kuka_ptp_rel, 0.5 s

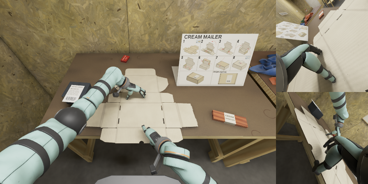R joints -1 20 -42 125 9 -66 37, 337 -45 802, 26 9 -96, 83 49 27, 34, tips 14 7 92, 13 70 92, 5 37 63. L joints 58 5 -19 36 83 -79 -48, 573 15 793, 1 -4 -100, -14 99 -4, 81, tips 12 11 103, 18 -88 105, 4 -89 106. Torso joints 270. Base. Head 0 45. Camera 117 1 1392, 64 0 -77, 0 -100 0

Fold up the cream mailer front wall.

R: PTP_REL {A1 9.75, A2 -7.31, A3 9.33, A4 6.00, A5 25.36, A6 -31.11, A7 5.28}
R: GRIP(31.2)
R: SET_thumb({thumb_x -1.6, thumb_y 1.6, thumb_z -0.9})
L: PTP_REL {A1 0.13, A2 -0.06, A3 0.04, A4 -0.34, A5 0.03, A6 0.11, A7 -0.22}
L: GRIP(80.4)
L: SET_middle({middle_x -0.7, middle_y -1.1, middle_z -1.6})
